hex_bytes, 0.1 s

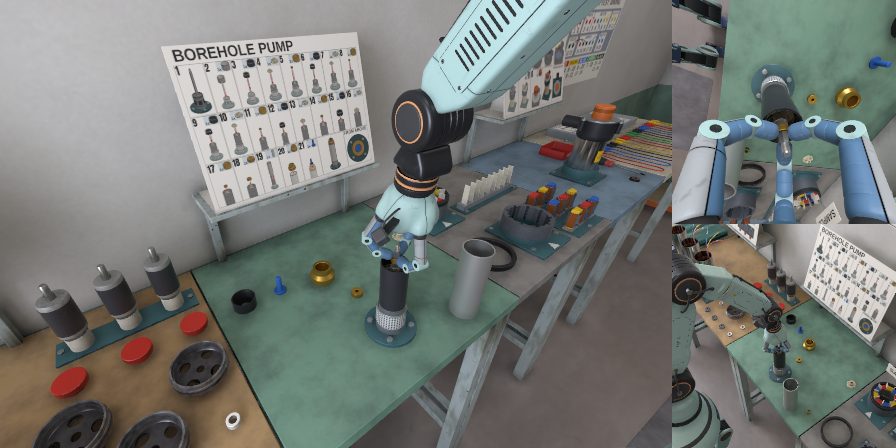R 94 362 440, -8 99 13, -42 -15 90, 12, tips 0 -15 132, 12 7 132, -11 7 132. Base. Camera 1336, -2 55 84, 100 3 0

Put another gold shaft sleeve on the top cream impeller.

801802808800800800FFF800800800800800800800800800800800800
